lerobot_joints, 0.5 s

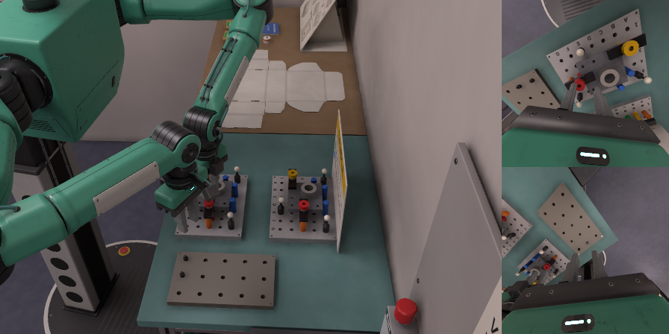R joints 93 63 -96 125 -91 87 -98, 464 -279 1105, 0 0 -100, -34 -94 0, 26. L joints 93 8 -115 108 85 -66 -103, 427 -52 979, 0 0 -100, 41 91 0, 34. Torso joints 768. Camera 789 -939 1886, -20 72 -66, 97 24 -3
{"right_j1.pos": 93.1, "right_j2.pos": 62.6, "right_j3.pos": -95.8, "right_j4.pos": 125.4, "right_j5.pos": -90.8, "right_j6.pos": 86.6, "right_j7.pos": -97.5, "right_grip.pos": 23, "left_j1.pos": 93.3, "left_j2.pos": 7.5, "left_j3.pos": -115.0, "left_j4.pos": 108.4, "left_j5.pos": 85.1, "left_j6.pos": -65.6, "left_j7.pos": -103.0, "left_grip.pos": 31, "t1.pos": 768.2}

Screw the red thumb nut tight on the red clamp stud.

{"right_j1.pos": 92.9, "right_j2.pos": 62.7, "right_j3.pos": -95.9, "right_j4.pos": 125.3, "right_j5.pos": -91.0, "right_j6.pos": 86.4, "right_j7.pos": -97.7, "right_grip.pos": 23, "left_j1.pos": 99.1, "left_j2.pos": 20.2, "left_j3.pos": -112.7, "left_j4.pos": 120.0, "left_j5.pos": 87.5, "left_j6.pos": -68.6, "left_j7.pos": -77.9, "left_grip.pos": 55, "t1.pos": 769.6}
